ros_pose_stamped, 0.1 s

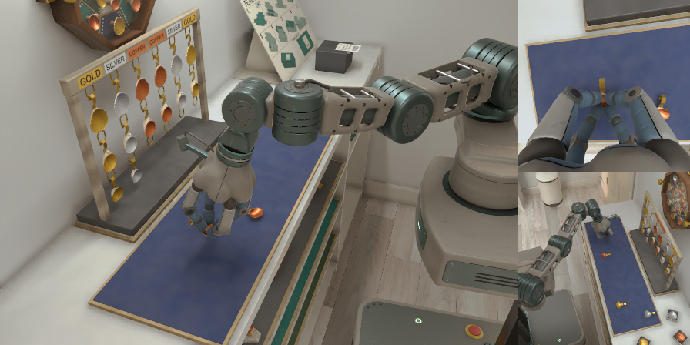R 551 174 71, 31 4 -95, -79 -54 -28, 11, tips 0 -16 157, 15 0 156, 0 14 156, -15 0 157. Base. Camera 287 772 631, 22 -79 -57, -97 -26 -2
pose: {position: {x: 0.5505, y: 0.1741, z: 0.0708}, orientation: {x: -0.869, y: 0.470, z: -0.127, w: 0.092}}
gripper: {position: 0.0110}
thumb: {thumb_x: 0.0000, thumb_y: -0.0158, thumb_z: 0.1570}
index: {index_x: 0.0153, index_y: 0.0000, index_z: 0.1562}
middle: {middle_x: 0.0000, middle_y: 0.0141, middle_z: 0.1564}
ring: {ring_x: -0.0148, ring_y: 0.0000, ring_z: 0.1570}
base: {forward: 0.0000, left: 0.0000, turn_left: 0.000}

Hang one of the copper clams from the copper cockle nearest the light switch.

pose: {position: {x: 0.5518, y: 0.1732, z: 0.0716}, orientation: {x: -0.868, y: 0.469, z: -0.133, w: 0.089}}
gripper: {position: 0.0000}
thumb: {thumb_x: 0.0000, thumb_y: -0.0084, thumb_z: 0.1536}
index: {index_x: 0.0054, index_y: 0.0000, index_z: 0.1513}
middle: {middle_x: 0.0000, middle_y: 0.0038, middle_z: 0.1514}
ring: {ring_x: -0.0038, ring_y: 0.0000, ring_z: 0.1514}
